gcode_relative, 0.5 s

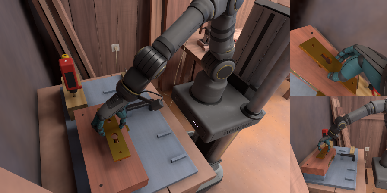R 527 125 995, 1 0 -100, 100 1 1, 40, tips 13 12 104, 20 65 106, 5 65 105. Base. Camera 590 432 1420, -33 -64 -69, -92 40 7

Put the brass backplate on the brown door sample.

G91 G1 X-0.3 Y0.4 Z-21.5 A0.4 B-0.3 C0.2 S25.1
